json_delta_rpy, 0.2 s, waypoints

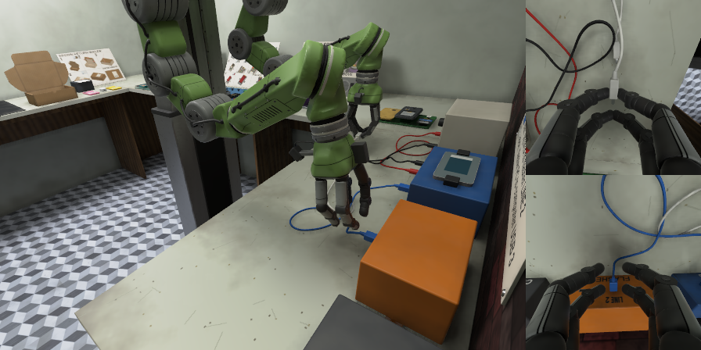R 575 -220 927, 27 3 -96, -1 100 3, 24, tips 18 -20 146, 18 21 147, -18 20 147, -18 -20 147. L 430 197 921, 0 0 -100, -99 -11 0, 5, tips 18 10 145, 18 -11 146, -18 -5 145, -18 5 145. Base. Camera 726 -621 1244, -57 66 -48, 78 63 -7

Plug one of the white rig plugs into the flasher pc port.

{"right": {"position": {"x": -0.1, "y": 0.0, "z": 0.1}, "thumb": {"thumb_x": 0.0, "thumb_y": 0.0, "thumb_z": 0.1}, "index": {"index_x": 0.0, "index_y": -0.3, "index_z": 0.1}, "middle": {"middle_x": 0.0, "middle_y": 0.2, "middle_z": -0.2}}, "left": {"position": {"x": 7.3, "y": -21.0, "z": 1.6}, "rotation": {"roll": 0.3, "pitch": -5.9, "yaw": -6.8}, "grip": 0.00, "thumb": {"thumb_x": 0.1, "thumb_y": -28.0, "thumb_z": -17.6}, "index": {"index_x": 0.0, "index_y": 39.9, "index_z": -28.0}, "middle": {"middle_x": 0.0, "middle_y": 36.4, "middle_z": -27.9}, "ring": {"ring_x": 0.0, "ring_y": -36.4, "ring_z": -27.9}}, "base": {"forward": 0.2, "left": 0.0, "turn_left": 0.0}}
